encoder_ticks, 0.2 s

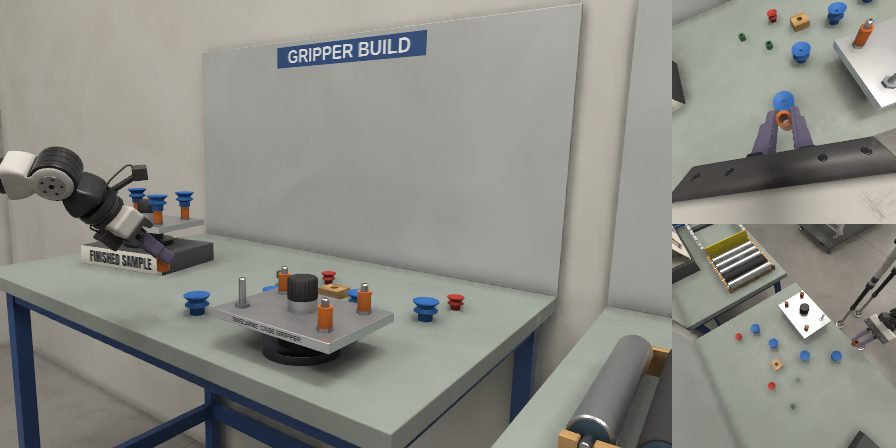R joints -96 96 79 136 108 55 -43, 697 128 127, 74 -9 -67, -13 -99 0, 19. Torso joints 575. Base. Camera 167 -689 335, 77 61 -16, 62 -78 2
961,3146,2950,3593,3282,2669,1556,19,575,0,0,2048

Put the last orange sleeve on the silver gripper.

993,3145,2931,3579,3200,2641,1661,0,575,0,0,2048
